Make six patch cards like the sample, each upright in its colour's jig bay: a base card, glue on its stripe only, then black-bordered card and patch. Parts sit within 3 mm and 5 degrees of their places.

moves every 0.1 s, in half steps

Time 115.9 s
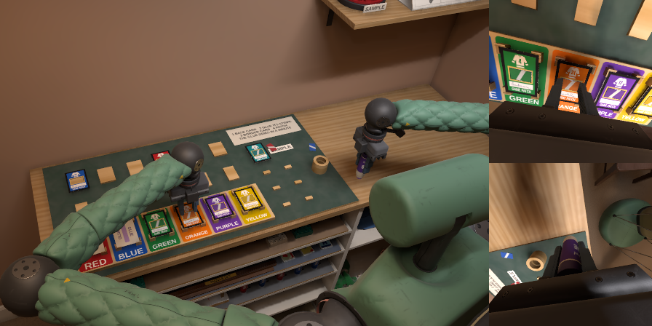C544 R609763526500600500539500408029e734704513 L474779490500600500592500538030e409714382

L467480573500500500540e517490557
L462490584502500501540e519492562
Re492496508 L460496590502500501540
L460496590500498500540e527510570
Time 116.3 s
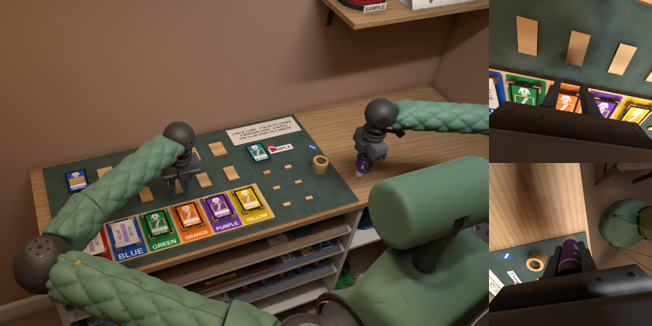C544 R609763527500600500539500408029e734705513 L467777508500600500592500538046e413712393

L457494591502498501528e529508571
L459502587502500501500
L460496590
L461496592
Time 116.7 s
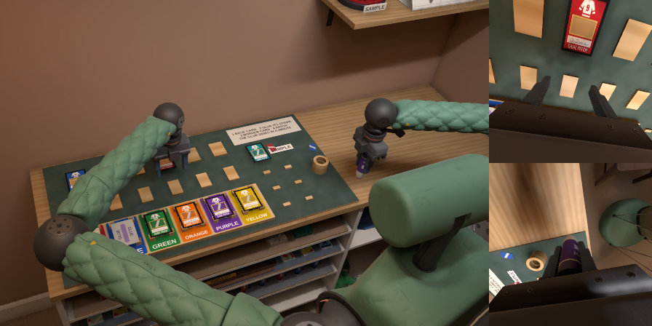C544 R609763527500600500539500408029e734705513 L458776528501600500592500539074e419712407

L460500590
L462504584
L473518560
L483530534
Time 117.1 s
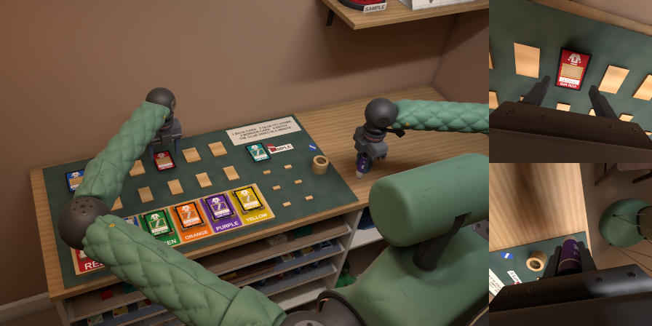C544 R609763527500600500539500408029e734705513 L450778546501600500592500539074e426714421

L490524513
hold
hold
L502496496
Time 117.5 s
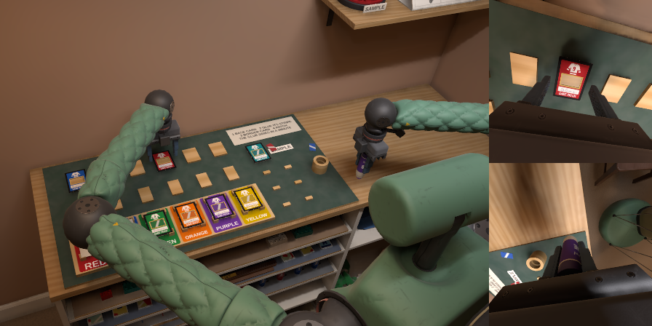C544 R609763526500600500539500408029e734705513 L449782547500600500592500539074e427716422

hold
hold
L501508498
L501518498
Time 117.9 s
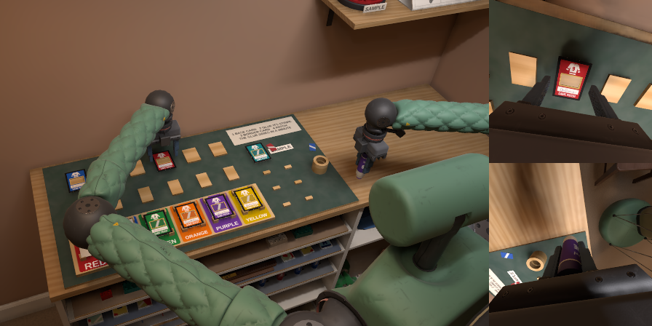C544 R609763527500600500539500408029e734705513 L449783548500600500592500539074e428716422

L501520498
L499516497
L499508497
hold
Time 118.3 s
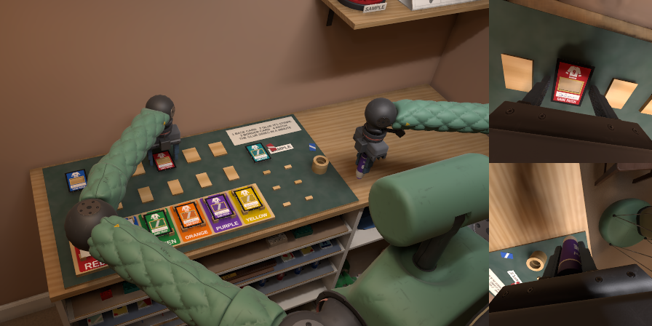C544 R609763527500600500539500408029e734705513 L449787548500600500592500539074e428718423

L502496496500500500487
hold
L499498497
L499498497
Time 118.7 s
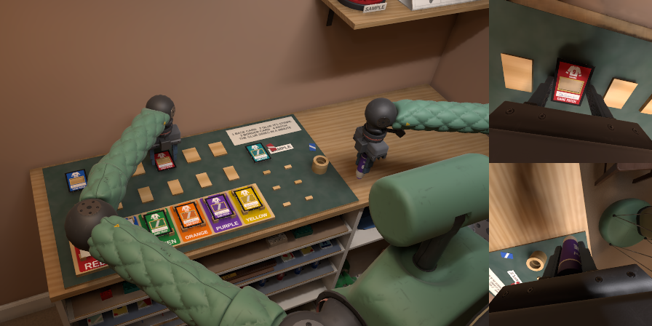C544 R609763527500600500539500408029e734705513 L449787548500600500592500539063e428718423

hold
hold
R471496486 L499490497
R439496474e435460557 L498476495
R416496467e413448572 L487450486500498500500
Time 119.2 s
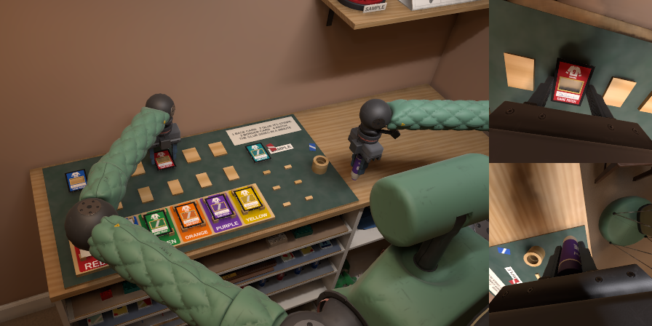C544 R602763524500600500539500408029e728701518 L449784547500600500592500539063e428717422

R405496462e396450576 L470434472500496500500
R400496458e381458576 L447446450500494500500
R400496460e375456569 L429476431500494500500
R398498459498500499500 L420494423500494500500
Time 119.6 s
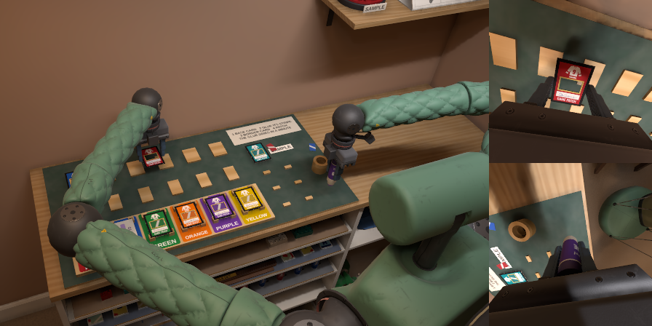C544 R581763516500600500539500408029e705690533 L439775538500600500591500542063e421712412

R400496460 L420496423501494498500
R403496462 L421496425500494500500
R403496462499500502500e374476541 L421496424500494500500
R400498458e368476536 L420496423500494500500
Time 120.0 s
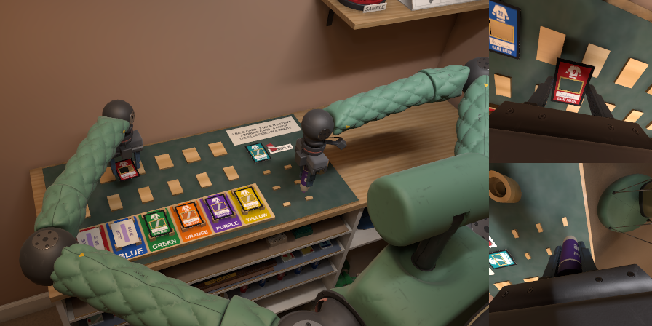C544 R559763508501600499539499408029e678683544 L421775522500600500588500547063e413712394

R402496461e367484527 L422498424500496500500
R402498461e371490522 L421498425500494500500
R402498461e372492516 L421496425500494500500
R402498461498500499500e372492509 L420496423500494500500
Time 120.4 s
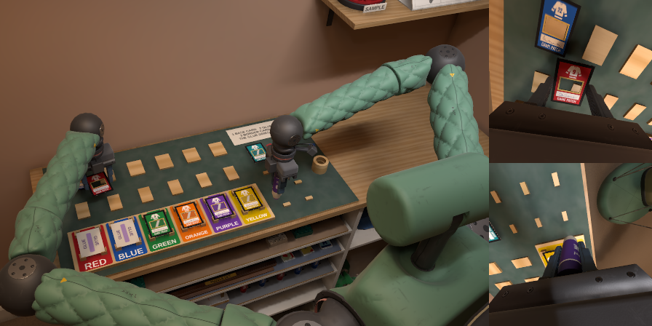C544 R537763500501600499539499408029e650679548 L403775506500600500586500550063e408712378

R403498461e377496503 L422498424498494499500
R403498461499500502500e382502498 L423496424497494501500
R402498461e381504493 L423494424499494502500
R403498463e384506488 L423496426500494500500
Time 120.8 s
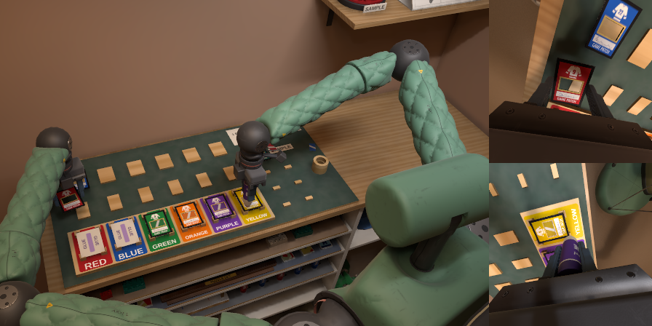C544 R515763491501600498539497408029e624677547 L386775489500600500584500554063e405712363

R404496464e389512486 L423496426500494500500
R404496464e389510479 L424496427499494502500
R403498462e389512475 L423494424499494502500
R403498461498500499500e392518472 L423496426500494500500
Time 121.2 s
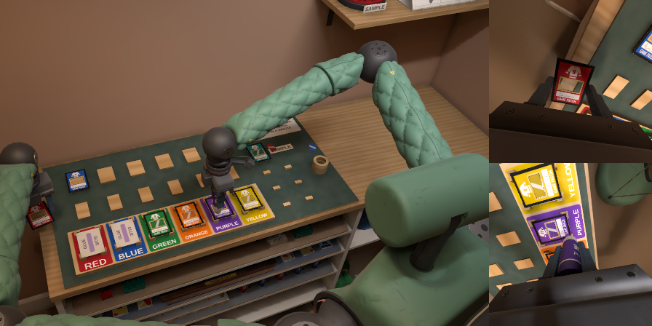C544 R494763483501600498539497408029e601677543 L368775473500600500582500558063e404712351

R403498463e396522469 L424494429500494500500
R404498464499500502500e398518464 L435496438
R407498463e400516458 L452496449499496502500
R407496463 L475494472
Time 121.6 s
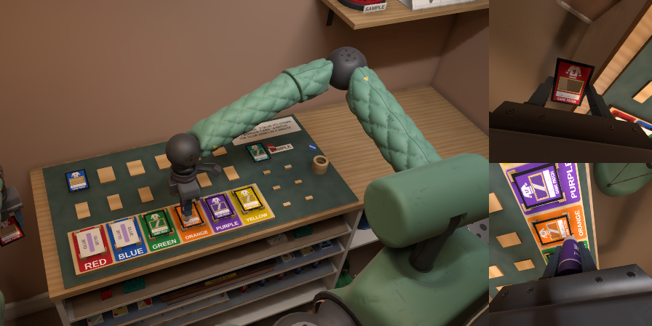C544 R472763475502600497539496408029e580679535 L353776459500600500580500561063e404712343

R405498462
R404496464499500502500
R404496464
R403496463 L503496499
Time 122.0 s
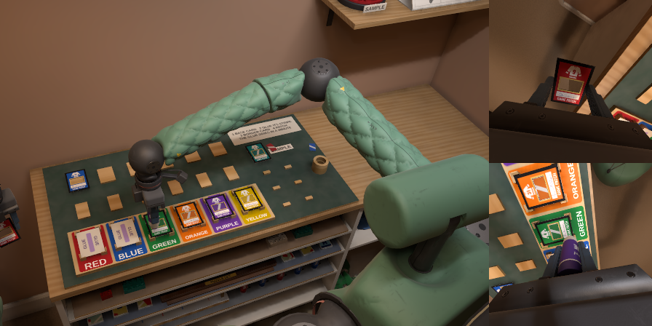C544 R450763467502600496539496408029e561682524 L352775458500600499579500561063e404712342

R405498462500500500500
R403498461
R404496464e412528421
R406496465e414530416
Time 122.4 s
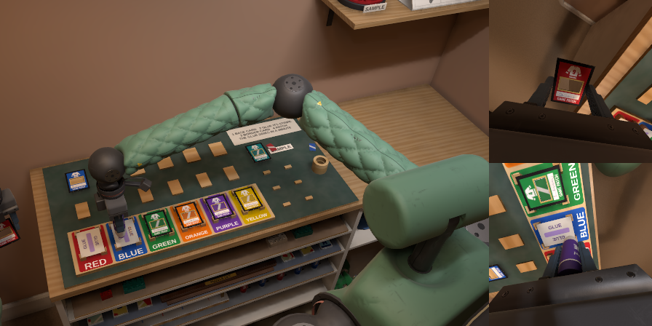C544 R428764459503600496539495408029e543686510 L352776458500600500579500561063e404712342

R409500464499500502500e415538412
R429514472
R455524483
R481520494
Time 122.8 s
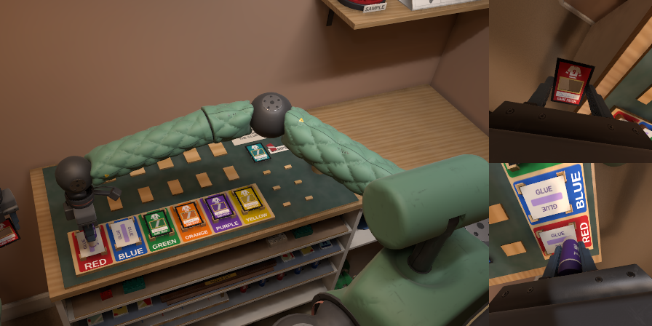C544 R412767453503600495539495408029e530692496 L352776458500600500579500561063e404711342

hold
hold
hold
hold
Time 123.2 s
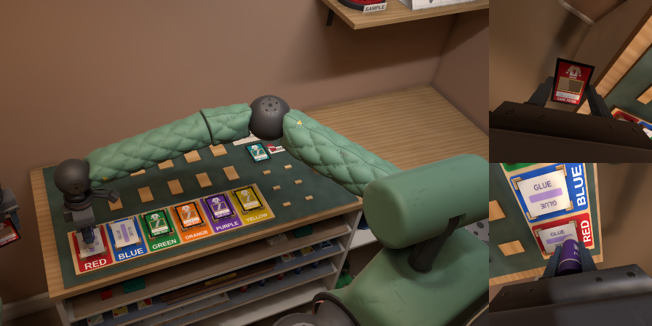C544 R411768453502600495539495408029e530693496 L352775458500600499579500561063e404711342

hold
L504496500
R504496502
hold
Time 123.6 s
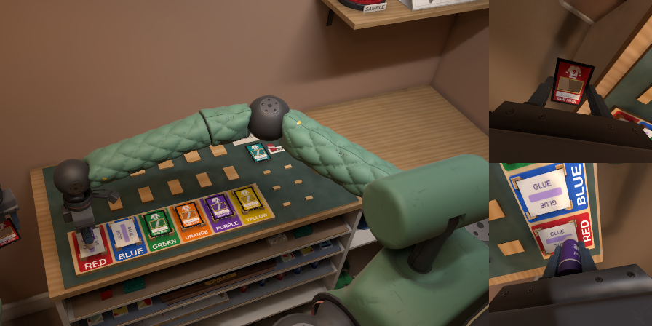C544 R411768453502600495539495408029e530693496 L352775458500600500579500561063e404711342

R504496502
hold
hold
R503504499
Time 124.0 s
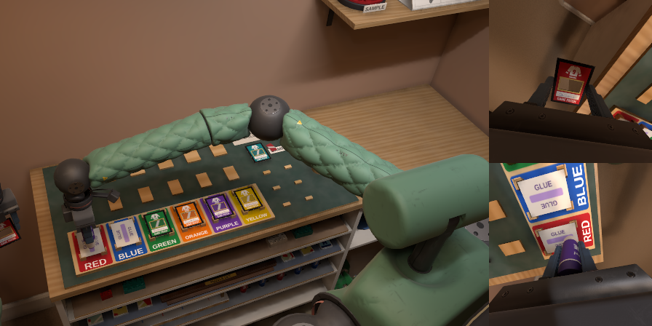C544 R411768453502600495539495408029e530693496 L352775458500600500579500561063e404711342

R503512499
R504512500
R504510500
hold
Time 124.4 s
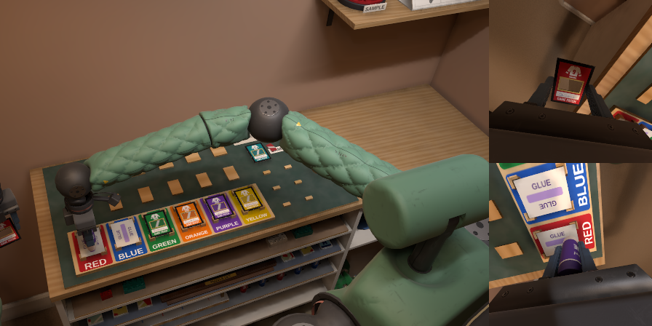C544 R411772453502600495539495408029e530694496 L352775458500600499579500561063e404711342

R503500499
R500500504
R498500510
R495500517
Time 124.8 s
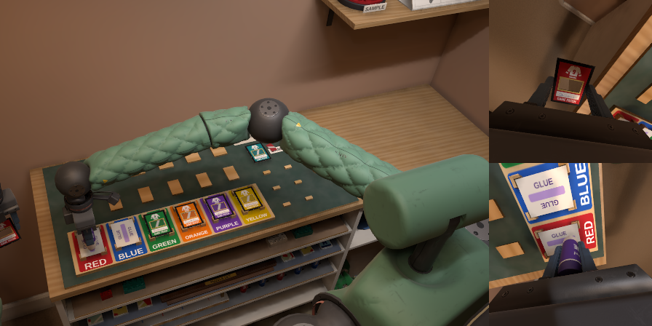C544 R411772454502600495539495408029e530695496 L352775458500600500579500561063e404711342

R493500523
R494500526
R493500527
R493500527
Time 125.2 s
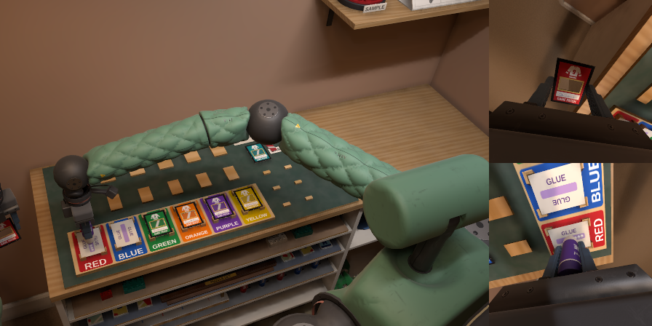C544 R408772460502600495539495408029e529696496 L352775458500600499579500561063e404711342

R493500527
R494500524
R495500522
R497500516
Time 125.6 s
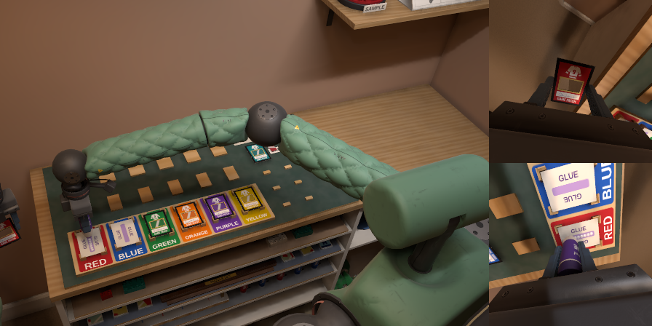C544 R406772465502600495539495408029e529697495 L352775458500600500579500561063e404711342

R500498511
R500488504
R508478501
R541474496
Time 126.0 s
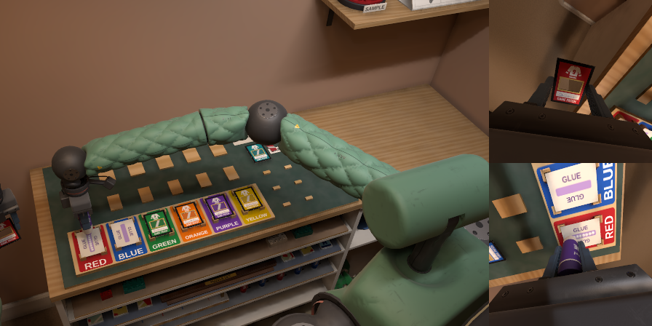C544 R407769466502600496539495408029e529696496 L352776458500600500579500561063e404711342

R577478491 L504494500
R601486488
R608494487
R587506489
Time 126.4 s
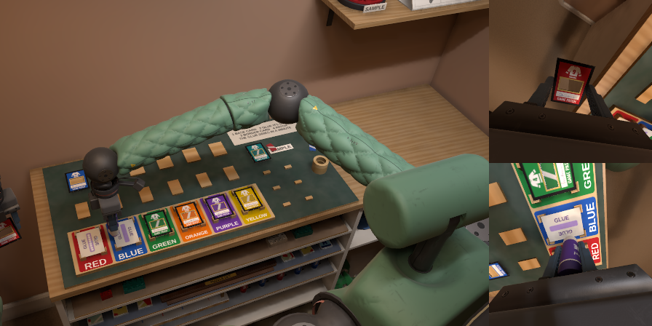C544 R428768463501600496539496408029e542690510 L353775458500600499579500561063e404711342

R563516490
R534518492
R513514499
R504508500
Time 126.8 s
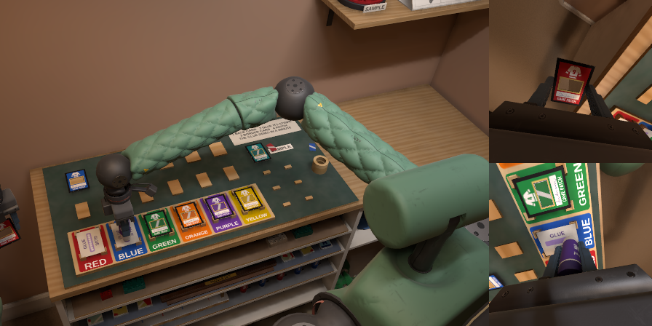C544 R433771462502600495539495408029e547690515 L352776458500600500579500561063e404712342

hold
R502500505e489510491
R500500511
R495500517
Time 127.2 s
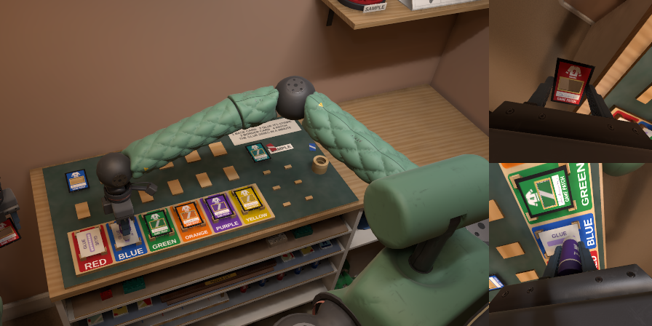C544 R433772464502600495539495408029e547690515 L353775458500600500579500561063e404712342

R493500523
R492500525
R491500527
R491500527
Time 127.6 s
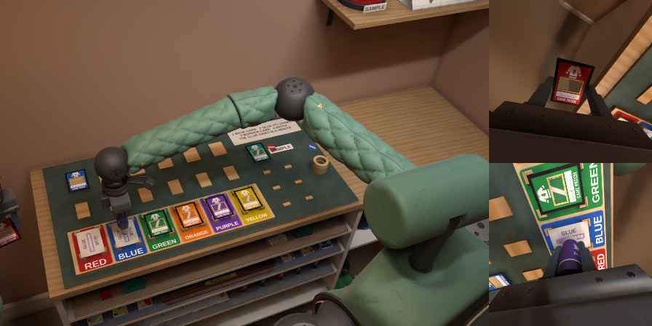C544 R430772469502600495539495408029e547691515 L353775458500600499579500561063e404712342

R491500527
R492500525
R495500522 L506496500
R498500514 L529496499502504501500
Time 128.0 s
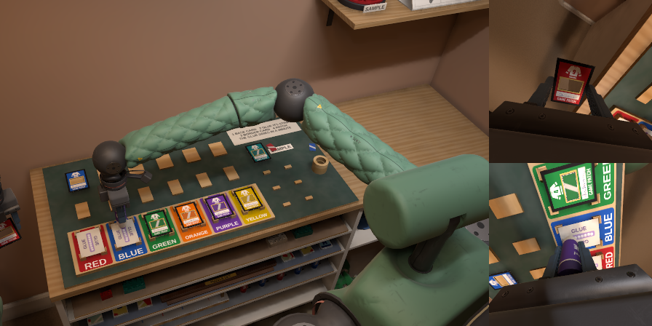C544 R428772474502600495539495408029e547692515 L353775458500600500579500561063e404712342

R499498508 L555496499502506501500
R501490503 L582496500500510500500
R506478502 L600496501500512500500e500500489
R527456507 L604498500500512500500
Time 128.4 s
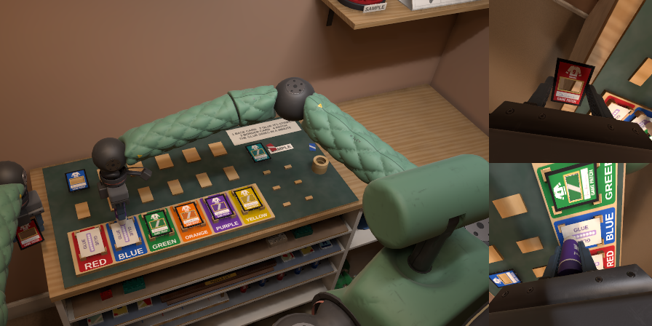C544 R429769475502600495539495408029e547691515 L371776458499600500584500554063e405711336

R554442512 L608498500501514498500
R582458522 L608498500499514497500
R601482527500500500500 L608498500498512499500
R609496531e575494553 L606498501500512500500
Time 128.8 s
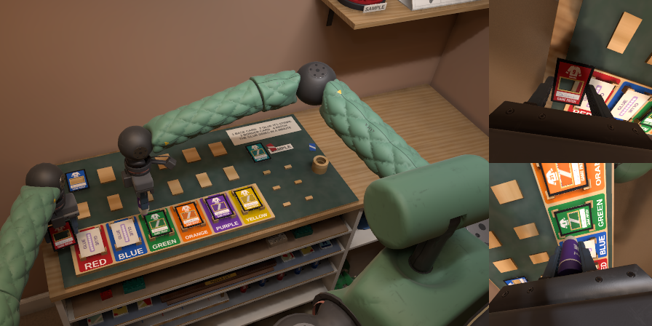C544 R447762480501600496539496408029e561684525 L394776459499600500589501546063e405712333

R611498531e579488549 L601502501501512498500
R609498529500500500500e582496548 L581512499501510498500
R612498528e582498543 L557522498499508497500
R609496529501500498500e583498539 L529514499
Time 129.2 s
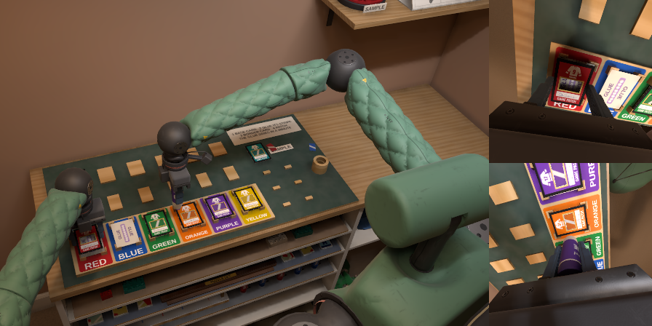C544 R467762486501600496539496408029e581680536 L408779459500600500592500540063e405713332

R611498530e588500537 L511504500500502500500
R609498529500500500500
R609498529
R609498529
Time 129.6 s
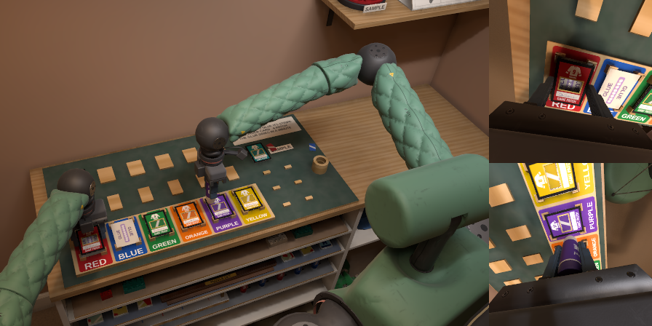C544 R494763493501600497539497408029e604679544 L409780459500600500592500539063e405713332

R609498529503500499500e595502523
R608498528e595498516
R608496528e600506514
R609498529e604512511
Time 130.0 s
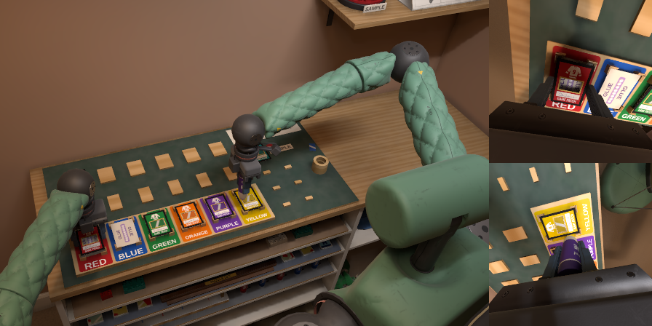C544 R514763499501600498539498408029e628678548 L409780459500600500592500539063e405713332

R609496531500500500500e608510506
R609498529e610512501
R609498529e608518496
R609498529503500499500e612518491
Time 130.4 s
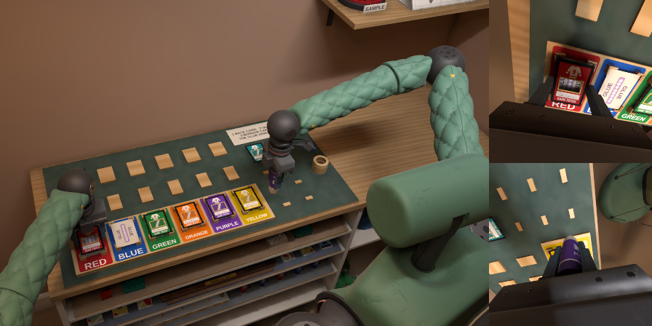C544 R541762506500600498539498408029e654680548 L409780459500600500592500539063e405713332

R608496528e615520485
R609498529e618524478
R609498529e618526472
R611498530500500500500e624528463
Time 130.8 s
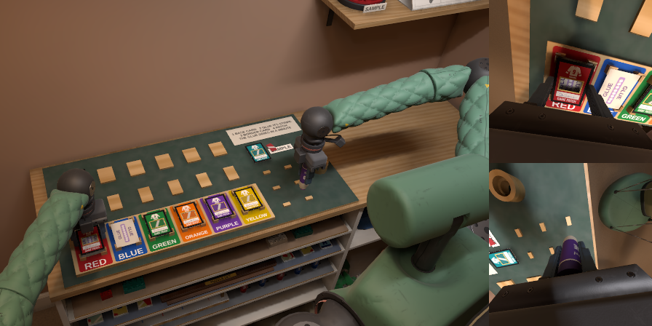C544 R564762512500600499539499408029e682685543 L409780459500600500592500539063e405713332

R608498528e617532458
R609498529e619538450
R601498527503500499500e604534448
R560498517
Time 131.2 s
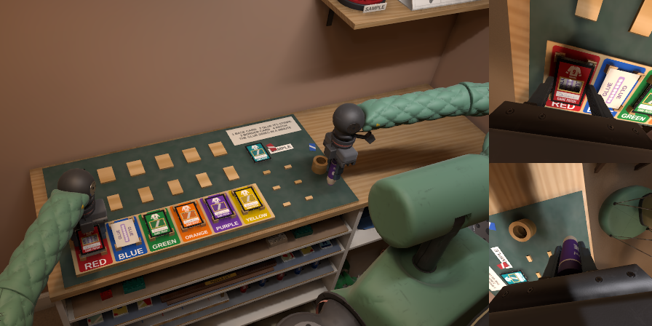C544 R584763518500600500539500408029e709692531 L410780459500600500592500539063e405713332

R522498505
hold
hold
hold
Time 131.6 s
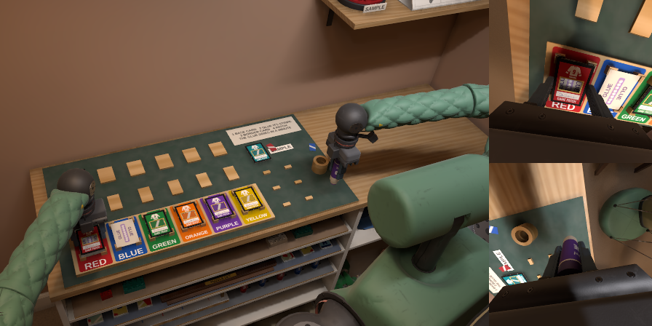C544 R587763519500600500539500408029e712693530 L409780459500600500592500539063e405713333

hold
R503496497 L503494497
R502496496
hold
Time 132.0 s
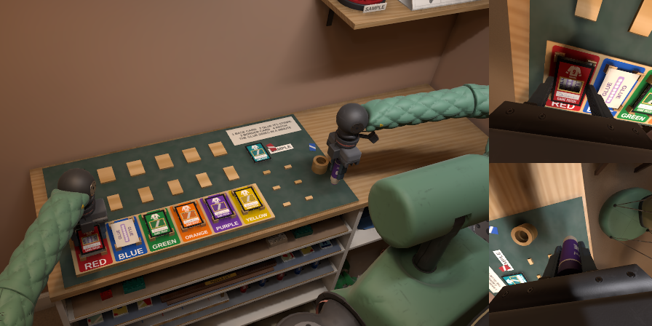C544 R587763518500600500539500408029e712693529 L410779459500600500592500539063e405713332

hold
hold
hold
R534496508
R559496514
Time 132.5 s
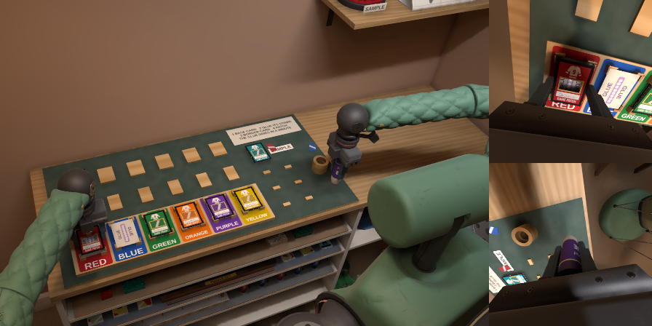C544 R589762519500600500539500408029e715694528 L409780459500600500592500539063e405713332

R546498509 L503494497
hold
R500498500
hold
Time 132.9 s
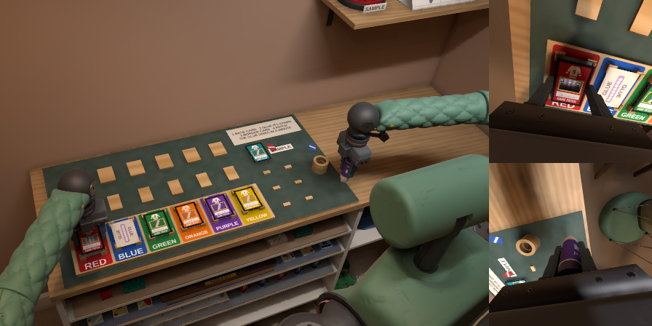C544 R595762520500600500539500408029e721697524 L410779458500600500592500539063e405713332

hold
hold
L503498499
L503504499
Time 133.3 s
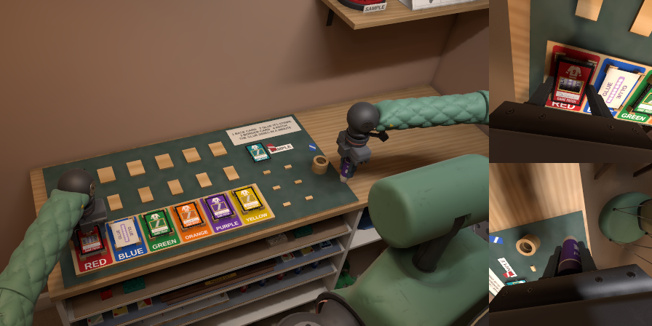C544 R595762521500600500539500408029e721697524 L410780459500600500592500539063e405713332

L501508498
L500508500
L501506498
L501502498500502500507
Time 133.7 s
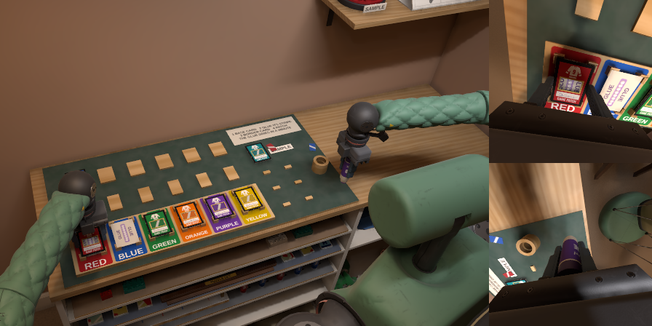C544 R595763521500600500539500408029e721697524 L410782459500600500592500539063e405714333

hold
L501498498500500500500
hold
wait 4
L501500498
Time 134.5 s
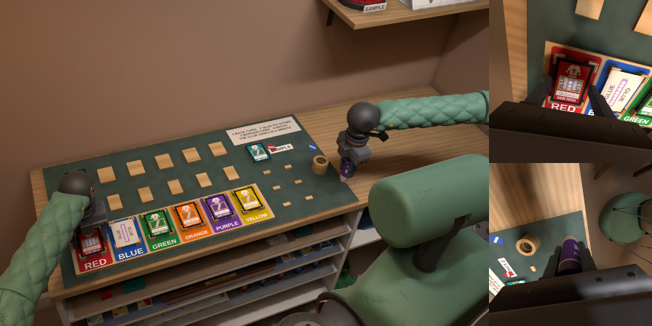C544 R595763521500600500539500408029e721697524 L409782459500600500592500539070e405714333

hold
hold
hold
L500488500
L498476504
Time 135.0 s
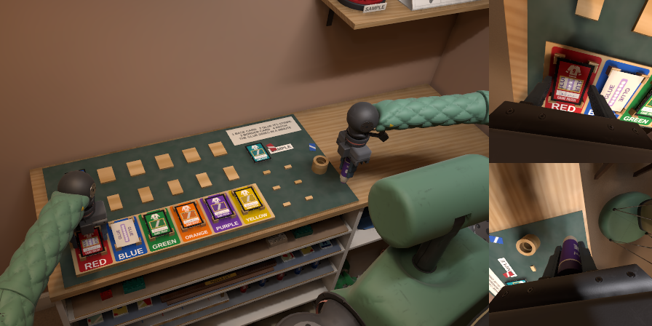C544 R595763521500600500539500408029e721697524 L409781459500600500592500539070e405714333

L490470528e496490540
L479470556500500500504e495486569
L471480579
L465492589
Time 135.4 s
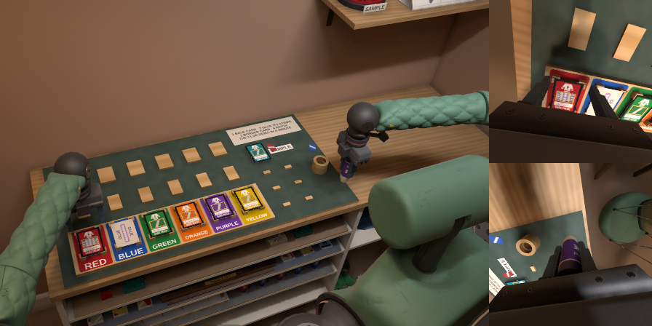C544 R595763521500600500539500408029e721698524 L404777472501600500592500539074e404712344

L464496591
L464496591
L465496589
L464496591
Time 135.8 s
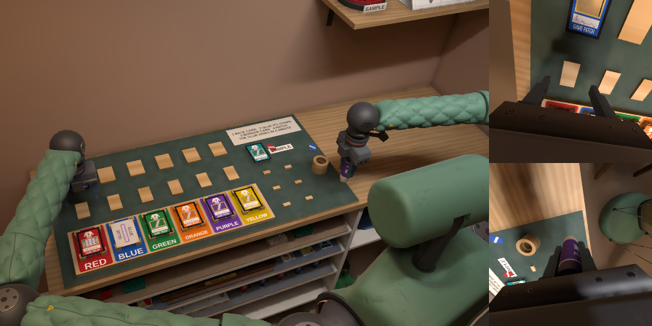C544 R595763521500600500539500408029e721698524 L396776493501600500592499539074e405713364

L465496589
L464498591e525504615
L464500591e532504615
L466504586e536510611
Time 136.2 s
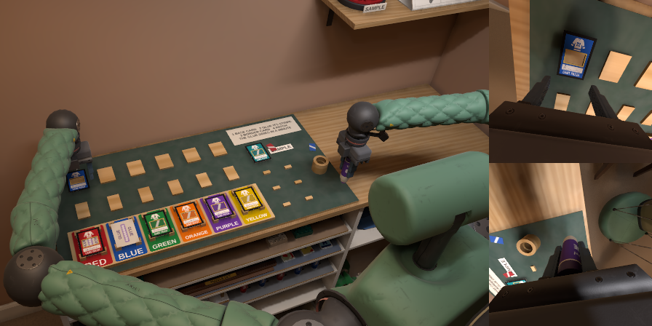C544 R595762521500600500539500408029e721696524 L388776513501600500592499539074e410713386

L476522562e532518589
L485532535
L492522514
L496508500
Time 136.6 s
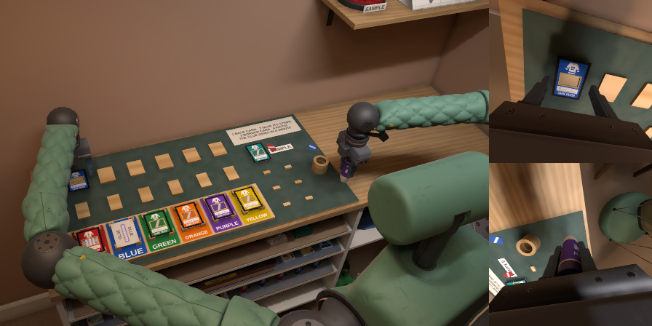C544 R595763521500600500539500408029e721697524 L385782520501600500592500539074e414715397

hold
hold
L501508498
L498520499
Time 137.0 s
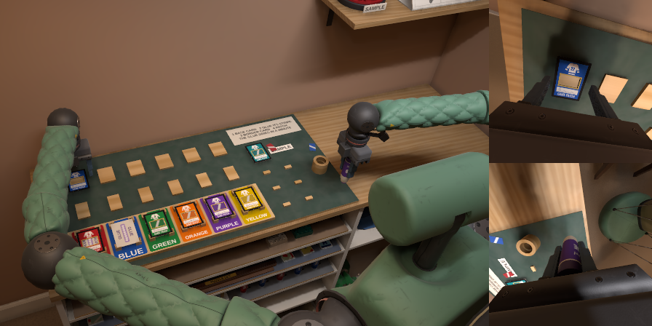C544 R595763521500600500539500408029e721697524 L385783520500600500592500539074e414715397

L499522497
L499516497
hold
L502498496
